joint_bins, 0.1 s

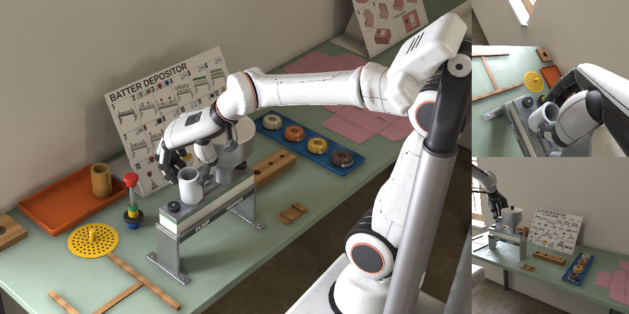R joints -3 -16 128 6 37 -46, 517 65 252, 5 -12 -99, 89 45 -1, 43, tips 21 35 176, 30 98 178, 6 99 178, -18 93 173, -39 95 156. Torso joints 494. Base. Camera -334 1040 1276, 48 -65 -60, -79 -61 3

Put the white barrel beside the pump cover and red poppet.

133 128 129 140 129 117 52 128 128 128 128 128 128 128 128 128 128 128 128 128 128 128 128 128 128 128
